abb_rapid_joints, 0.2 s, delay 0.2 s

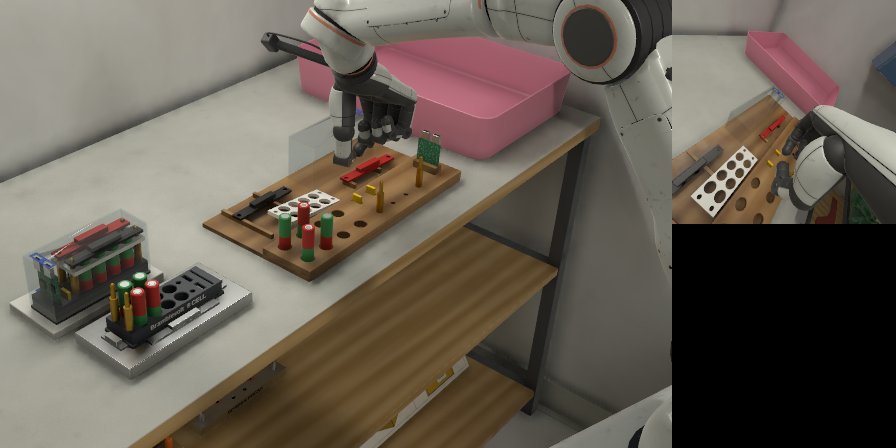R joints -11 31 80 -56 73 66, 738 25 879, -4 7 -100, 49 -87 -8, 3, tips 24 49 154, 25 85 157, 9 62 105, -14 57 94, -30 56 84. Torso joints 393. Camera -343 787 1604, 70 -47 -54, -54 -84 4
MoveAbsJ [-10.6,31.2,80.4,-55.5,72.7,66.4], vmax, fine, tool0;
g_MoveTo 2.9;
Set_thumb [24.4,49.1,154.3];
Set_index [25.4,85.0,156.5];
Set_middle [8.9,61.6,105.1];
Set_ring [-14.2,57.4,93.5];
Set_little [-30.1,55.5,84.1];
Set_torso [392.9];

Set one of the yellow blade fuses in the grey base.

MoveAbsJ [-7.4,37.9,76.5,-57.4,74.9,74.1], vmax, fine, tool0;
Set_thumb [24.5,49.2,154.3];
Set_index [25.3,84.6,156.3];
Set_middle [8.7,62.3,105.7];
Set_ring [-14.3,57.5,93.4];
Set_little [-29.6,55.4,84.2];
